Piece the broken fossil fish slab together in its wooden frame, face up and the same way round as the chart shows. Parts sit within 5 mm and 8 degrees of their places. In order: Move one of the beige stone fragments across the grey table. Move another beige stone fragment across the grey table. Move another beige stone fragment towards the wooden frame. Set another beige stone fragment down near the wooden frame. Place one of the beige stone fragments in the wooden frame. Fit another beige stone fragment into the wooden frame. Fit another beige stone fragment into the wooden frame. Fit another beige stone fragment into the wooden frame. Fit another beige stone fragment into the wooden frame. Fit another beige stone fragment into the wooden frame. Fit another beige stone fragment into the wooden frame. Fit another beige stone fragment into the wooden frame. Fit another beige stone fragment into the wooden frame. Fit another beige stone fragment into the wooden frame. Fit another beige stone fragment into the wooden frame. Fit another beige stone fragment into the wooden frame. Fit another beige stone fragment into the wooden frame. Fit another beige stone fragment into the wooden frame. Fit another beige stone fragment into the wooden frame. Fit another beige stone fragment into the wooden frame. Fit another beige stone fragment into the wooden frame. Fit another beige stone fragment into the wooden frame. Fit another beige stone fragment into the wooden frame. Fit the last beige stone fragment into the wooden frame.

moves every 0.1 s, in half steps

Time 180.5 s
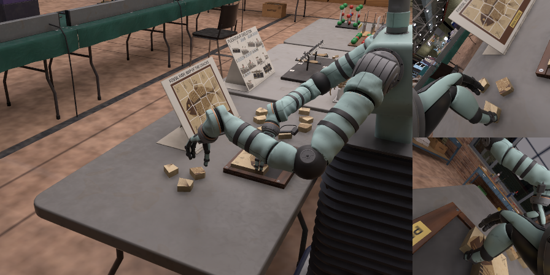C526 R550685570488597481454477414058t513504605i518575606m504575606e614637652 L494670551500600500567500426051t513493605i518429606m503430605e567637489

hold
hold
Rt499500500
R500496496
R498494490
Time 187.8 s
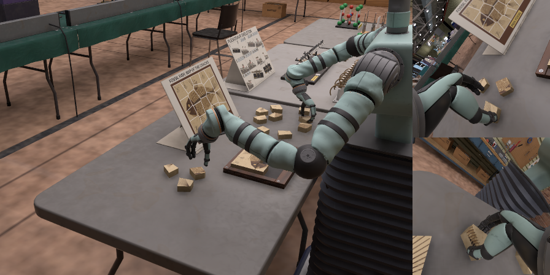C526 R614690689500600500552500415038t513514604i518563605m503566605e663611704 L495670551500600500567500426051t513493605i518429606m503430605e567637489

R501488498
R500476496500502500500
R497464489500510500500
R490456481500522500500
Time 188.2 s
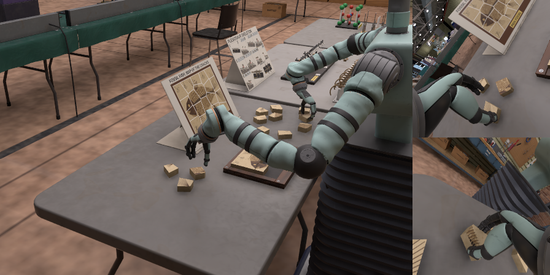C526 R614686688500600500549500413038t513514604i518563605m503566605e664608704 L494670551500600500567500426051t513493605i518429606m503430605e567637489

R475454465500538500500
R463456449500550500500e506478505
R459468440500556500500e503486504
R456480437499556502500
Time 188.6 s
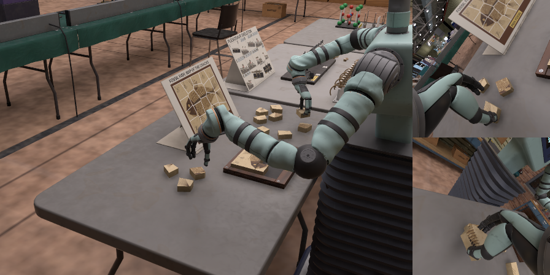C526 R607677678500600501516501401038t513514604i518563605m503566605e665604706 L495670551500600500567500426051t513493605i518429606m503430605e567637489

R455488434499558502500
R455494434499558502500
R455498434499558502500
R457498435499558502500
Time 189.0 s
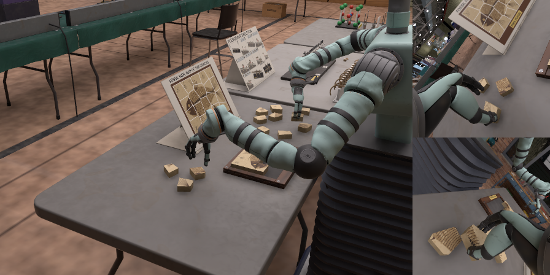C526 R596676663501600501473501404038t513514604i518563605m503566605e665606705 L495670551500600500567500426051t513493605i518429606m503430605e567637489

R457496435499558502500
R455496434499558502500
R455496434499556502500
R456498432499556502500
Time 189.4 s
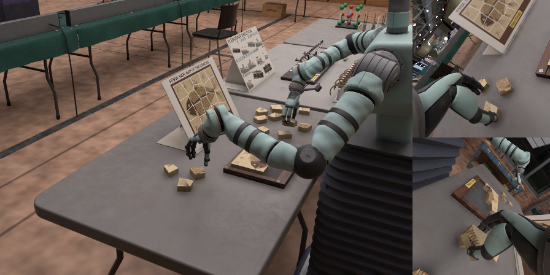C526 R586676649501600501435501424038t513514604i518563605m503566605e659609704 L495670551500600500567500426051t513493605i518429606m503430605e567637489

R456496432501556503500
R455496434501558503500
R454496436501558503500
R453496435501560503500
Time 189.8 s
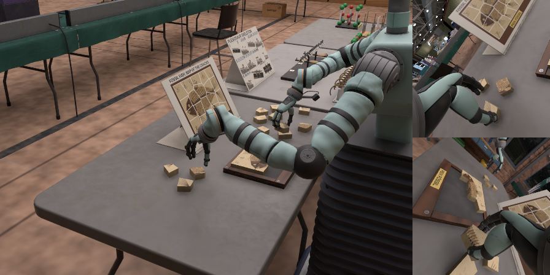C526 R576676635502600500409502459038t512514604i518563605m503566605e650623696 L495670551500600500567500426051t513493605i518429606m503430605e567637489

R453496435501560503500e448586421
R455496434503558504500e446580409
R455498434503558504500e442568400
R457500435501558503500
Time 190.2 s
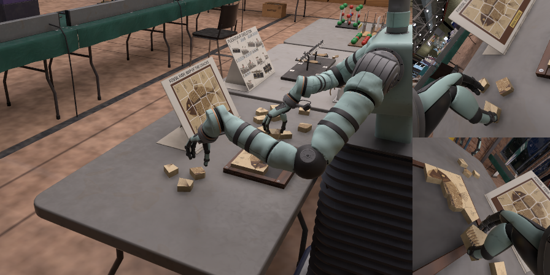C526 R566677621501600500400501502038t512514604i518563605m503566605e637640677 L494670551500600500567500426051t513493605i518429606m503430605e567636489

R461506441502558501500
R467508451502554501500
R479506467501542503500
R491504482502530501500
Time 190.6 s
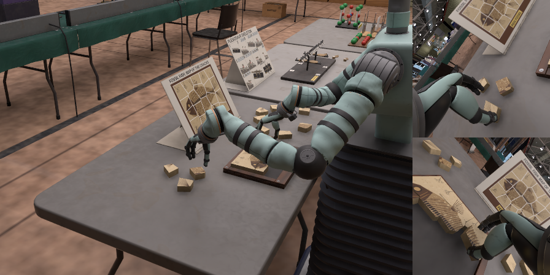C526 R558679610501600499408501540038t512514604i518563605m503566605e631649655 L494670551500600500567500426051t513493605i518429606m503430605e567636490

R499500493502516501500
hold
hold
hold
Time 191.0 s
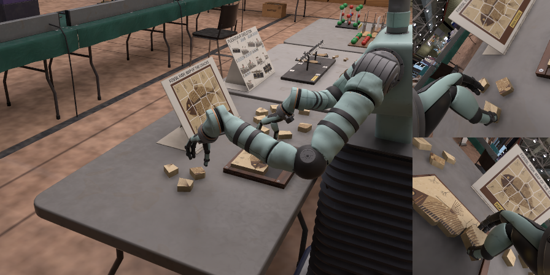C526 R558679609500600500411500546038t512514604i518563605m503566605e630650651 L494670551500600500567500426051t513493605i518429606m503430605e567636490

hold
hold
hold
R501496503
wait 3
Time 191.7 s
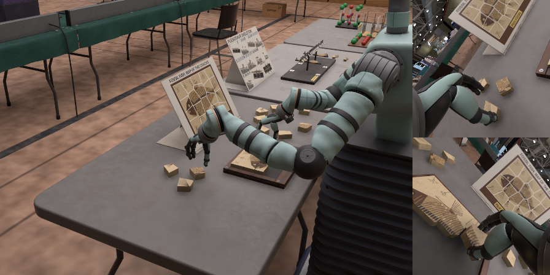C526 R558679609500600500411500546038t512514604i518563605m503566605e630650651 L494670551500600500567500426051t513493605i518429606m503430605e567636490

R502502501500498500500
R501508503
R501512503
R502514501
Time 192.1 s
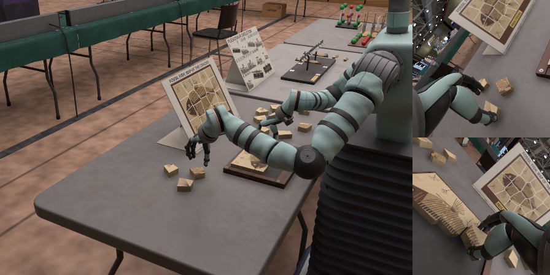C526 R557682610500600500411500545038t512514604i518563605m503566605e630650652 L494670551500600500567500426051t513493605i518429606m503430605e567636490

R502510501e495494506
R500504500
R498502499
hold
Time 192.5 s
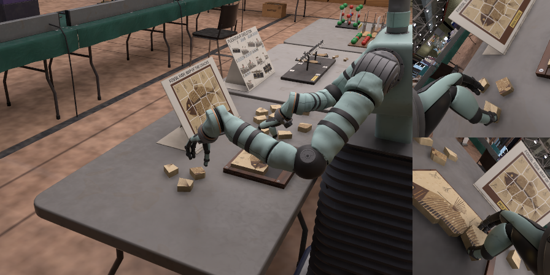C526 R557683610500600500411500545038t512514604i518563605m503566605e630649652 L494670551500600500567500426051t513493605i518429606m503430605e567636490

R505500498504498509500
R508502497510498521500
R511504497510500523500
R511504497510500521500
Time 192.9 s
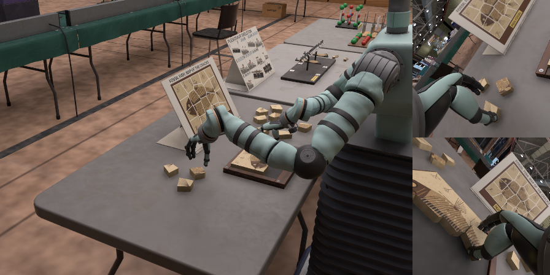C526 R558685609489599506411487544038t512514604i518563605m503566605e632650654 L494670551500600500567500426051t513493605i518429606m503430605e567636490

R508502497508500515500
R504500500506500510500t500513498i500493499m500494500
Rt500504500i500497500m500498500
Rt500499500i500501500m500501500
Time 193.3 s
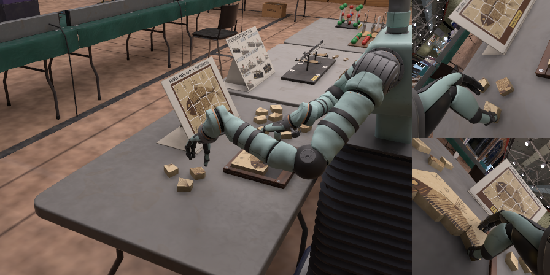C526 R558685609481598510413478544040t512513605i518563605m503566606e633651654 L494670551500600500567500426051t513493605i518429606m503430605e567636490

Rt500499500i500501500m500501499
Rt500499500i500502500m500502500
Rt500498500i500502500m500502500
Rt500495500i500507500m500506500
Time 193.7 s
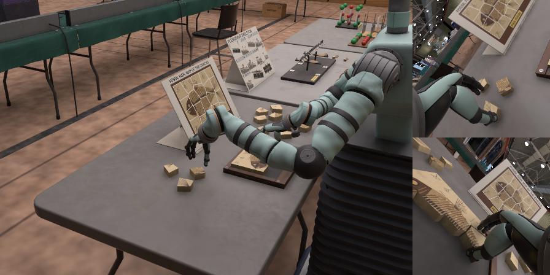C526 R558685609481598510413478544044t512511605i518565605m503568605e633651654 L494670551500600500567500426051t513493605i518429606m503430605e567636490

Rm500504500
Ri500505500
hold
hold
R499496502
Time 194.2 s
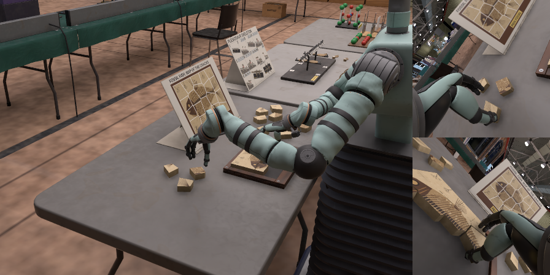C526 R558685609481598510413478544052t512507605i518571605m503572605e633651654 L494670551500600500567500426051t513493605i518429606m503430605e567636490

R494496503
R493496505
R495496504
hold
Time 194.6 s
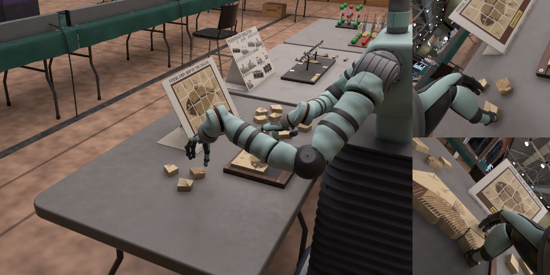C526 R556685610481598510413478544053t512506605i518571605m503572605e632650654 L494670551500600500567500426051t513493605i518429606m503430605e567636490

hold
R504496500
R507496499e496498503
hold
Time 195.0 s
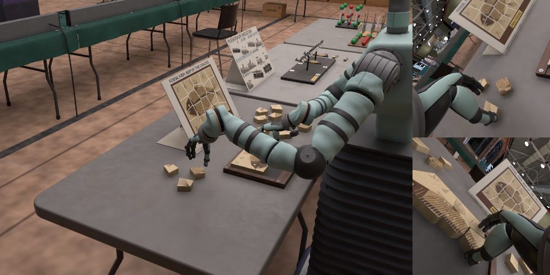C526 R557685609481598510413478544053t512506605i518571605m503572605e632650654 L494670551500600500567500426051t513493605i518429606m503430605e567636490

hold
hold
R502488501 L500520534500522500500t500505500i500494500m500494500
R504476505 L498546569500546500500
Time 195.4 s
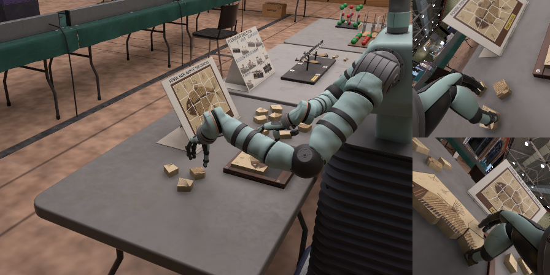C526 R557683610481598510413478544053t512506605i518571605m503572605e632650655 L494674556500600501558500419055t513495605i518426606m503427605e566637492

R508464520498502499500 L498552578500552500500
R513458536497504496500 L498548569499548502500
R521454558497504494500e521496538 L501526541501530503500
R530454576496504491500e528490555 L504504513
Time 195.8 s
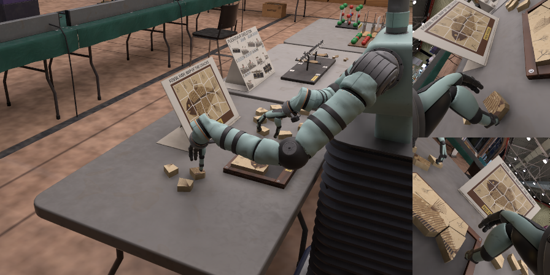C526 R559676617484598509413482546053t512506605i518571605m503572605e635650659 L493683567500600500533500406061t513498605i518423606m503424605e560638505

R533466585494504490500
R533478589493504487500
R532488591494504486500e541480560
R532494591495504488500e542472562
